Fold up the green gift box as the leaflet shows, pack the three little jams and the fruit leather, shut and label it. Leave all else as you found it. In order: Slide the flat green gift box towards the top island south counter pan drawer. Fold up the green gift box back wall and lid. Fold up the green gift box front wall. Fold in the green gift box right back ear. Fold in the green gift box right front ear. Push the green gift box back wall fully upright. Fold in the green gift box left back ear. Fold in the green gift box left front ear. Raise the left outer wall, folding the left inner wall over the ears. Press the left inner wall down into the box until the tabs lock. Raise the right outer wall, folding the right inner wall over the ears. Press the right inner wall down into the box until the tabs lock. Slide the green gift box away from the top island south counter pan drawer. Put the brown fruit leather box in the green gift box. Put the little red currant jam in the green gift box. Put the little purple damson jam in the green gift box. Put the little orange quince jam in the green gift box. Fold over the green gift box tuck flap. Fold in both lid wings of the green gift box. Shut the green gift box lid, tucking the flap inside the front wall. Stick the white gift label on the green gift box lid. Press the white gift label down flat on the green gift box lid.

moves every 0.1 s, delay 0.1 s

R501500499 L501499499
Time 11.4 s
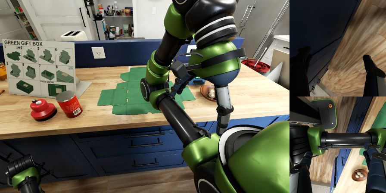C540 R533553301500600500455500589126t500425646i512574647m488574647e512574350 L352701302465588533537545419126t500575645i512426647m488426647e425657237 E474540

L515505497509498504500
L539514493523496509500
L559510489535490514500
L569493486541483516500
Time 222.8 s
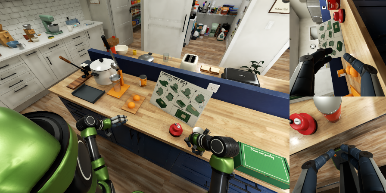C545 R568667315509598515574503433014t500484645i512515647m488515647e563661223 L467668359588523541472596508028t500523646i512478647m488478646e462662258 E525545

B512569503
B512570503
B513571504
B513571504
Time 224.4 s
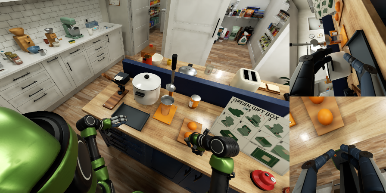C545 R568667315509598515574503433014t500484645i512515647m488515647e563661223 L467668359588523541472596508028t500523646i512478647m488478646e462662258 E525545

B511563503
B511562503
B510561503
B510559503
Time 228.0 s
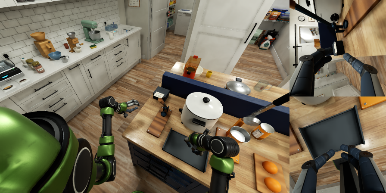C545 R568667315509598515574503433014t500484645i512515647m488515647e560661225 L487668394584532544468594492028t500523646i512478647m488478646e455659285 E525545

L539498562493495503500
L539498562493495503500
L537497558494495503500
L526497540496497502500
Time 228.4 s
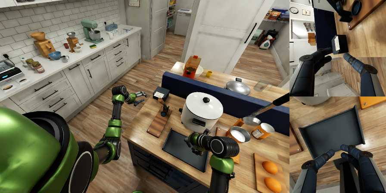C545 R568667315509598515574503433014t500484645i512515647m488515647e560661225 L500668415580538546466592483028t500523646i512478647m488478646e458651305 E525545

L514498520498498501500
hold
hold
hold
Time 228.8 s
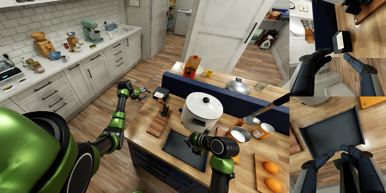C545 R568667314509598515574503433014t500484645i512515647m488515647e560661224 L505668423579541546465591479028t500523646i512478647m488478646e461644315 E525545

hold
L506516504504500494500
L513531509508500487500
L520540514511500480500
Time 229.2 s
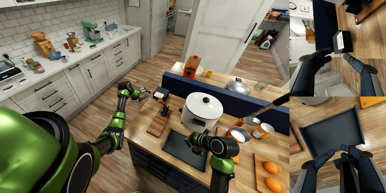C545 R568667315509598515574503433014t500484645i512515647m488515647e560661225 L506670424580537547468593482028t500523646i512478647m488478646e461645315 E525545

L524536516512500479500
L523525515509499483500
L520515512506499490500
L518507510504499495500
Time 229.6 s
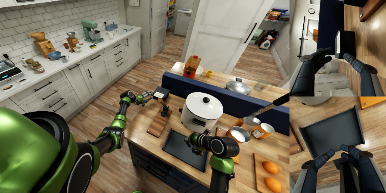C545 R568667315509598515574503433014t500484645i512515647m488515647e560661225 L514681429586513550489599493028t500523646i512478647m488478646e461644317 E525545

L518504509502500497500
L518501509502500498500
L517501508501500498500
L512500505
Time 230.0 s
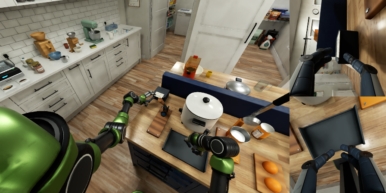C545 R568667315509598515574503433014t500484645i512515647m488515647e560661225 L520683433586508550493600496028t500523646i512478647m488478646e463640322 E525545

hold
hold
hold
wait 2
Lt500496500i500505500m500504500
